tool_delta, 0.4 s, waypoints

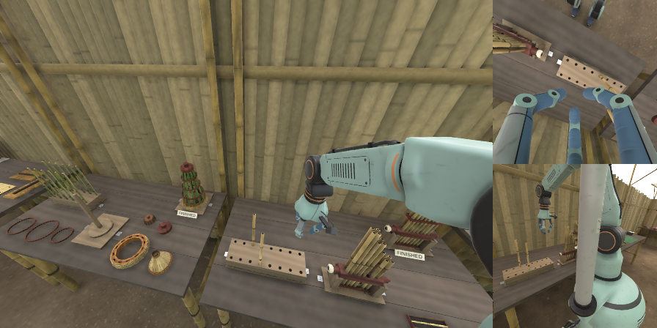R 198 495 342, 1 100 0, -96 1 27, 32, tips 0 -24 146, 21 12 147, -21 12 147. Base. Head 11 34. Camera 854, 0 56 83, 100 0 0

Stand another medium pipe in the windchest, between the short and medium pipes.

R513634542499500492500t500500501i500500500m500500500
